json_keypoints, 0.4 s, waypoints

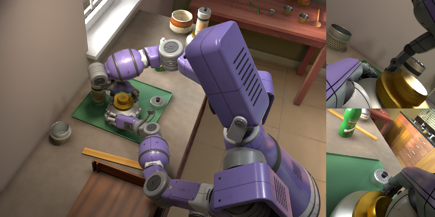R 509 -360 106, 1 0 -100, -85 -53 0, 83, tips 16 -2 125, 20 96 126, 4 98 125, -12 93 121. L 504 -341 59, 25 -89 -37, -96 -27 0, 96, tips 16 28 114, 21 -115 119, 4 -117 119, -13 -114 118. Base. Camera 305 607 1166, 2 -67 -75, -99 -11 8
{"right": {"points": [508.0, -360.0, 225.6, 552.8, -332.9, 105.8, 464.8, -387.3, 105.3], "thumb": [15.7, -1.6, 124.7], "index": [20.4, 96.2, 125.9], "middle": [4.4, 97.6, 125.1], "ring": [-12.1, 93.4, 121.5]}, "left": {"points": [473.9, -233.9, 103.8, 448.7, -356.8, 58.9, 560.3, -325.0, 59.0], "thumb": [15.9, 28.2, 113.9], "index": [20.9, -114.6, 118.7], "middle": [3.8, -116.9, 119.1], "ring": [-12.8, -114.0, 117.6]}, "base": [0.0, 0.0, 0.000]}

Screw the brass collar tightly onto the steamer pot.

{"right": {"points": [505.3, -360.3, 225.5, 549.1, -370.8, 105.8, 463.3, -350.3, 105.1], "thumb": [17.1, 44.2, 119.7], "index": [19.4, 69.2, 126.9], "middle": [4.4, 81.6, 125.1], "ring": [-11.6, 87.7, 122.4]}, "left": {"points": [473.9, -234.8, 103.0, 448.6, -357.7, 58.2, 560.2, -326.0, 58.2], "thumb": [14.4, 27.5, 114.3], "index": [21.1, -112.7, 119.7], "middle": [3.9, -113.9, 120.3], "ring": [-12.7, -111.9, 118.4]}, "base": [0.1, 0.0, 0.000]}
